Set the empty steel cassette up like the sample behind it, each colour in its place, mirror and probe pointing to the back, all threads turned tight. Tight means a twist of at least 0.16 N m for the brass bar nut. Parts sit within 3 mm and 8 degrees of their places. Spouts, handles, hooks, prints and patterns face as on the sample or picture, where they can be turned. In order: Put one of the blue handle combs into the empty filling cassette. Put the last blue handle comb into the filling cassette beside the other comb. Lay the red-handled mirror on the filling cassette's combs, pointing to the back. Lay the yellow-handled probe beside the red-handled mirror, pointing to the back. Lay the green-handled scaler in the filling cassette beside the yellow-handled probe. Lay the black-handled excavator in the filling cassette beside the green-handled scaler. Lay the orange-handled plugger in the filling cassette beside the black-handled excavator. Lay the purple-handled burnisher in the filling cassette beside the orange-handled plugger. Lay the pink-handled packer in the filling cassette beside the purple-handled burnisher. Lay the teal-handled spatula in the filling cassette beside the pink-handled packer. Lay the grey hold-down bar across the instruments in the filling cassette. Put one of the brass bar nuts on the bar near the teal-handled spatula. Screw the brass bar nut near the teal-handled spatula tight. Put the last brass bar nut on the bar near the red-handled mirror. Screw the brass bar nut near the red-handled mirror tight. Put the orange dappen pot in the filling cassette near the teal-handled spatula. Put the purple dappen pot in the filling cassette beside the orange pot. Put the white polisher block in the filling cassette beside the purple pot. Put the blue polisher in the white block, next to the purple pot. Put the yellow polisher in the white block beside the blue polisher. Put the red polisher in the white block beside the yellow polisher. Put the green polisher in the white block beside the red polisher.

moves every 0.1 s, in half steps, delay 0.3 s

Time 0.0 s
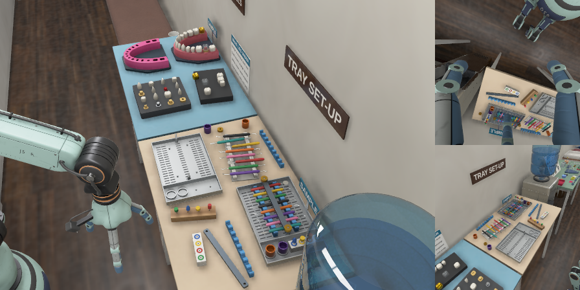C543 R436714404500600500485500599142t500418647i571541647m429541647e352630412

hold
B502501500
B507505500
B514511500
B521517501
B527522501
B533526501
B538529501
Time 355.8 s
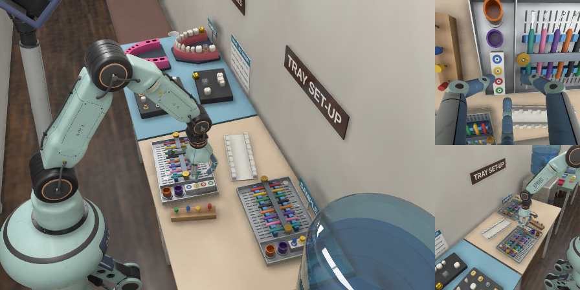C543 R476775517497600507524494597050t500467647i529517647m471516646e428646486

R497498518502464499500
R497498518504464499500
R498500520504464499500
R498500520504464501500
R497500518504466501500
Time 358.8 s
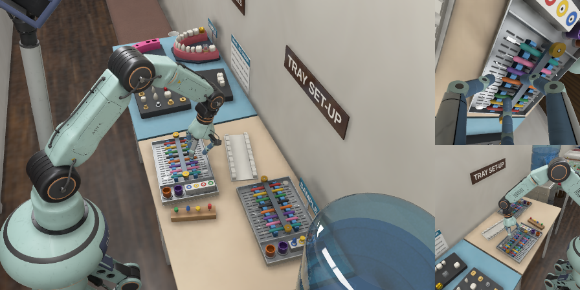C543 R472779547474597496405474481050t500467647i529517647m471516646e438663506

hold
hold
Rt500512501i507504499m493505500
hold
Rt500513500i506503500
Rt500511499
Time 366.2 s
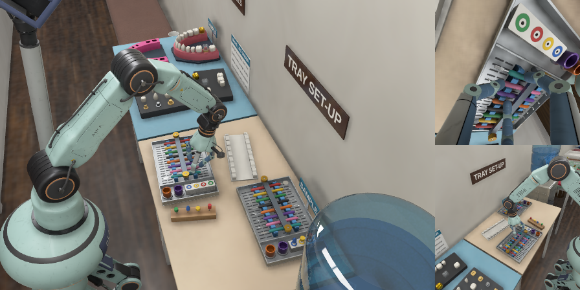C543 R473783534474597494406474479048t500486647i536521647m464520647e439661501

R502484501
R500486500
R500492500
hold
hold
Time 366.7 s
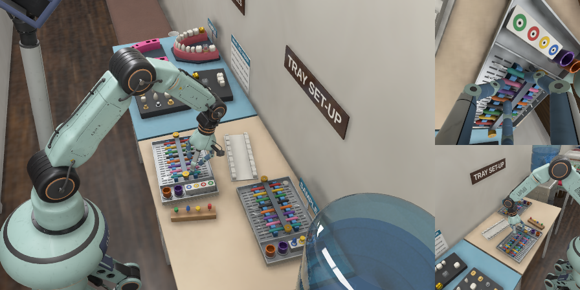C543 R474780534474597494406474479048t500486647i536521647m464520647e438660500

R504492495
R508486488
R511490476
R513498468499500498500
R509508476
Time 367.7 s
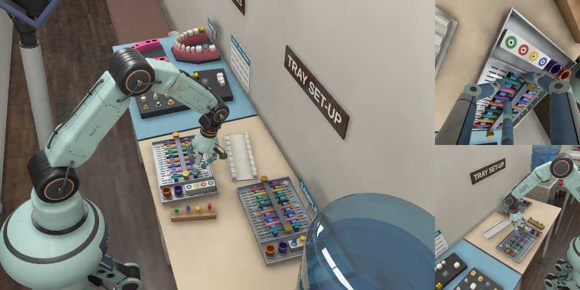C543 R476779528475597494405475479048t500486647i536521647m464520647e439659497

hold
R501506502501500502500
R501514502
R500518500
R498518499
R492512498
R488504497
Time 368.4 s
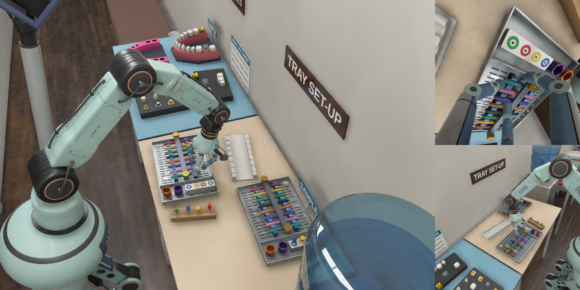C543 R476781529474596494406474479048t500486647i536521647m464520647e440661498

R490500497
hold
R502494501t500500501
R504486501
R502484501
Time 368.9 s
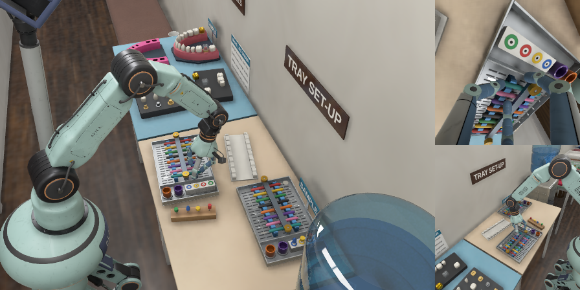C543 R475783528474597494406474479048t500486646i536521647m464520647e440660498

R500484500
R500490500t500500499
hold
hold
hold
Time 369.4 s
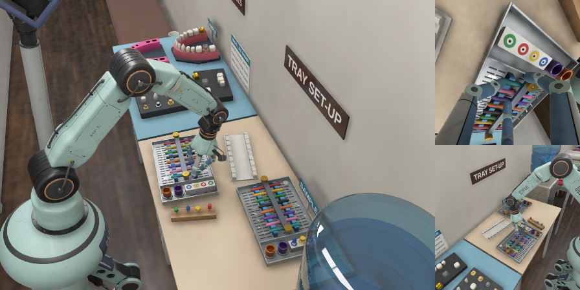C543 R475780528474597494406474479048t500486647i536521647m464520647e439659497

R502488499t500494500i495497500m505497500
R504474493500502500500i489494500m510494500
R501468473501512496500i489494500m510494500
R497468451500520492500i489494500m510494500
R490474433501526490500i489494500m511494500
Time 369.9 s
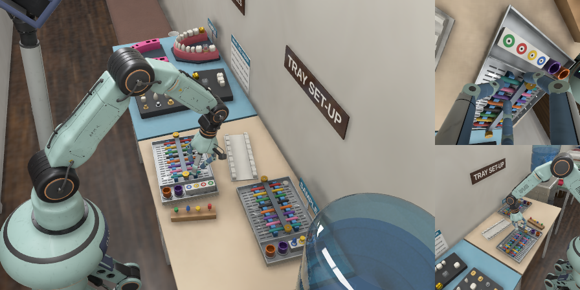C543 R476777528474597495406474480044t500482646i531518647m468518647e438658496

R488480426501530488500t500503499i496498498m503498499
R486486425499532487500t500511495i487492493m512493494
R484492425498532487500t500502499i496497498m504498498
R484496425497530489500t500508496i486492494m514492494
R484498425497530489500t500513492i480488488m521488488
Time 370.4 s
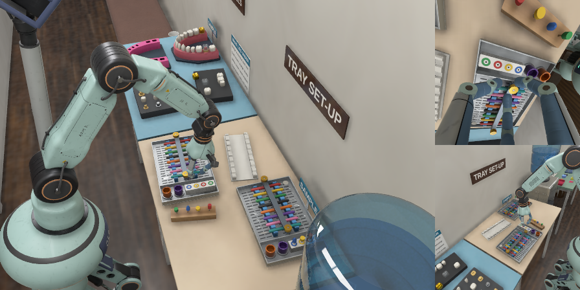C543 R474771511484599501401484504022t500485645i517510645m481511645e429646484

R482502424495532488500t500497502i502501502m498501502
R482506424495532488500t500489506i511506507m490506507
R484510433494528490500
R488514447496522493500
R494518469497514495500t500498500
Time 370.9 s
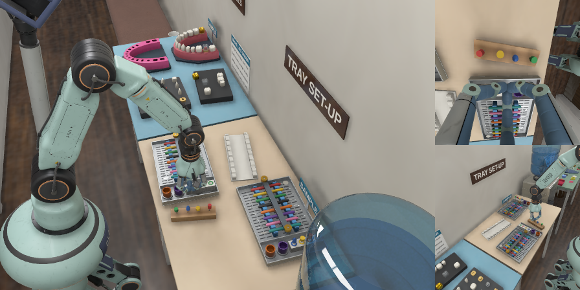C543 R469771490496600502406495533010t500486645i511506643m488506644e420640475

R498520487
R499514498
hold
R500500500
hold
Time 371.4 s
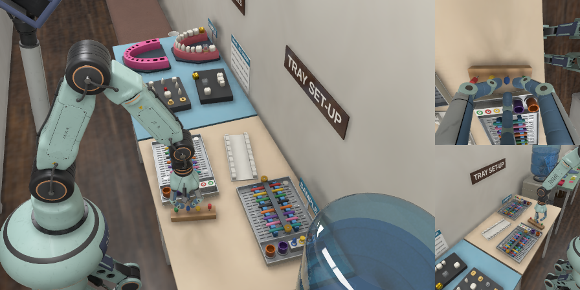C543 R467775482500600500410500544022t500481646i517509647m483510647e420640473

hold
R502494501498510499500
R501490502498520499500
R501490502498526499500
R501492502496532499500
R501494502496536499500
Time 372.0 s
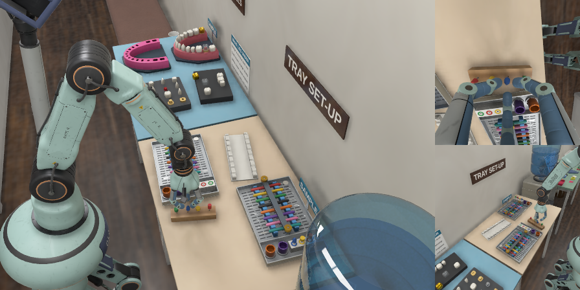C543 R468774482500600499414500550022t500481646i517509647m483510647e419639473

R501494504496536499500
R501496504496534501500
R501496502498534501500
R501498502498534499500
R501498502496534499500
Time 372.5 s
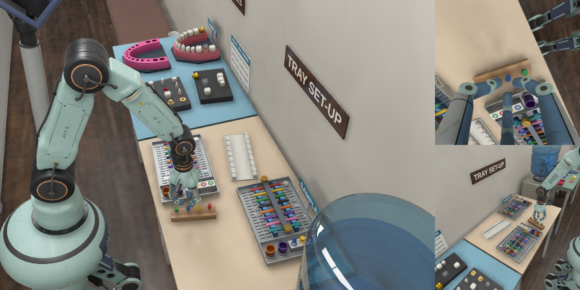C543 R468772483500600495433503575022t500481646i517509647m483510647e418639474

R501500502496536501500
R501500502498536501500
R501502502498534501500
R501504502498534501500
R501506502498534501500
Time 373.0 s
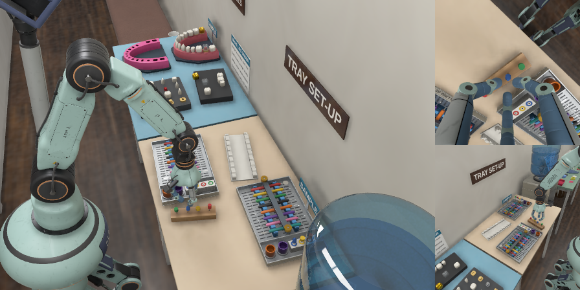C543 R468772484497600493462506592022t500481646i517509647m483510647e419639475

R501510502498534501500
R500514500498524501500
R500516500498514501500
R500510500
hold
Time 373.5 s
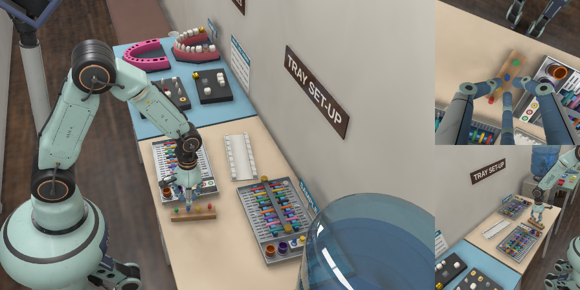C543 R468774484494599492490508599022t500481646i517509647m483510647e423641476

hold
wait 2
R499510498504500499500
R499518496
R499524496504500499500
R499528498
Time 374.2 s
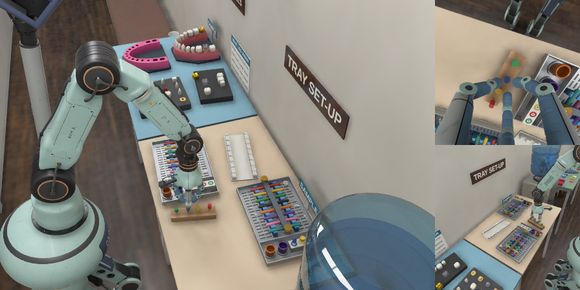C543 R468776484494599492493508599022t500481646i517509647m483510647e424642476

R499524498
R498516499
R500508500
R500502500
hold
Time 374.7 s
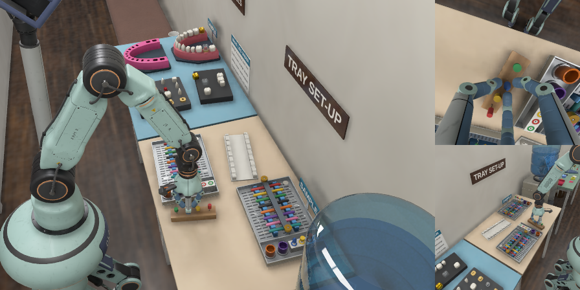C543 R468782483494600494493505600022t500481646i517509647m483510647e428645476

hold
Rt500505500i495498500m505497500
hold
Rt500505500i495497500m505497500
Rt500501500i499499499m502499499
Rt500504498i495497497m506497497
Rt500507497i491495495m509495495
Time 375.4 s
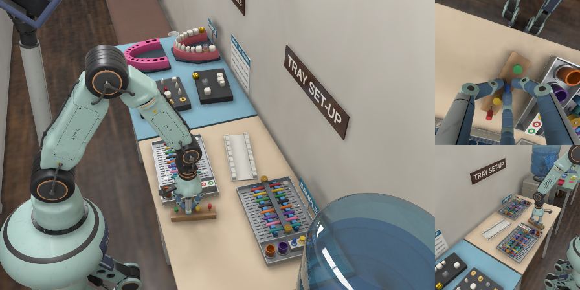C543 R468783483494600494493505600014t500485646i513508647m487507647e428645476

Rt500506497
hold
hold
R500490500
R501480502t500506497
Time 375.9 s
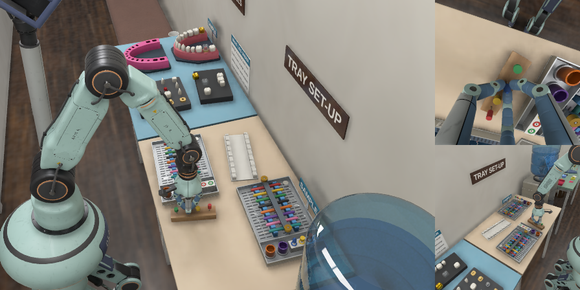C543 R468783483494600494493505600009t500487646i511506646m490506646e428645476

R501472502i492495496m508495496
R500468506
R501464527502504499500m508495495
R500462552503508497500i491495495
R497470576505510495500t500507497m509495495
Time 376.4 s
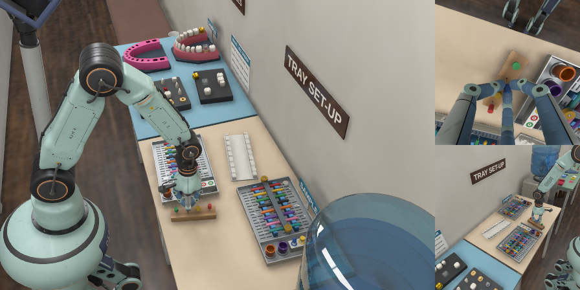C543 R468777484494600494493505600008t500487646i511506646m490506646e424642475

R495484590506512493500i490494495
R497504584506512493500t500508497m510495495
R496520565505510495500
R497526539t500508496i490494494
R500522515
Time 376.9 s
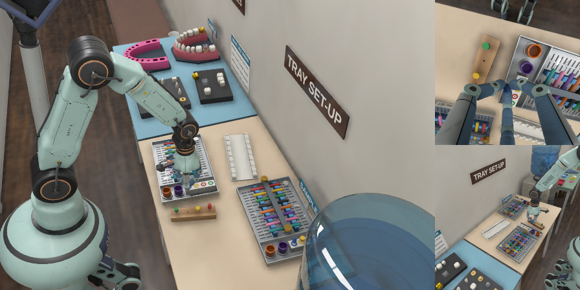C543 R468771503499600498503502600008t500487646i510506646m490506646e419640480

R501514502
hold
hold
hold
hold
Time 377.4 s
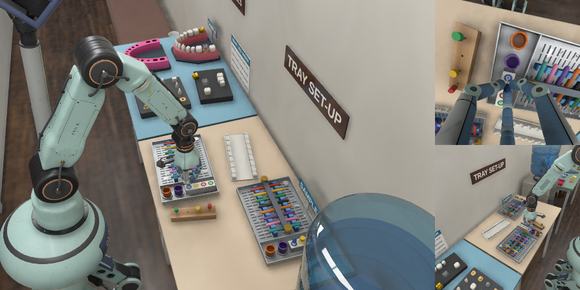C543 R467776509500600500505500600008t500487646i510506646m490506646e423643483

R498502499
R498506499502500501500
R499510502503500503500
R499512502m510494494
R500512500
R500498500
R500498500
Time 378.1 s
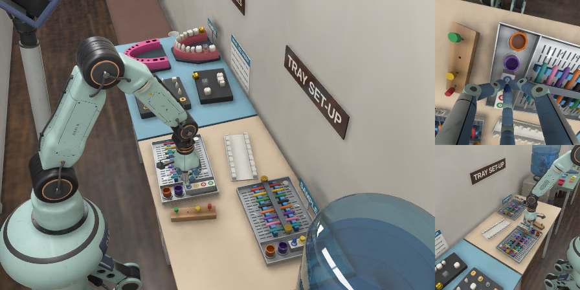C543 R467777509499600501505499600008t500487646i510506646m490506646e424643484

hold
hold
hold
hold
hold
hold
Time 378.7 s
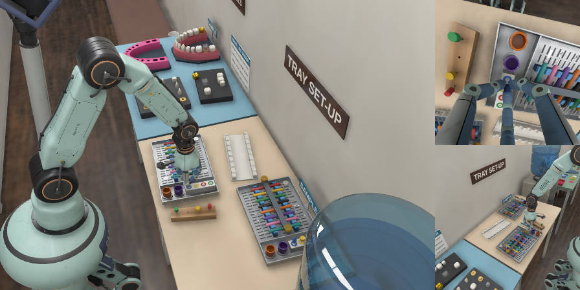C543 R467777509499600501505499600008t500487646i510506646m490506645e424643484

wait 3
R500492500
R500484500
R499490502
R499504502
hold
hold
Rm509493495
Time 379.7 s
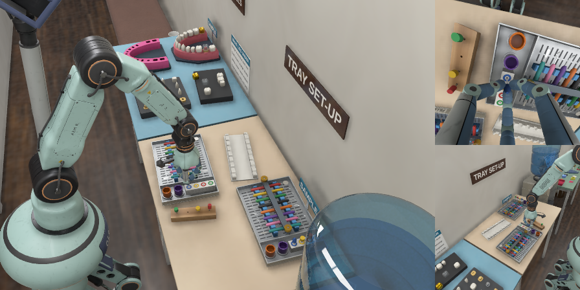C543 R467776509499600501505499600008t500487646i510506646m490506645e423643483

hold
hold
R500502500
R500506500502500499500
R500510500
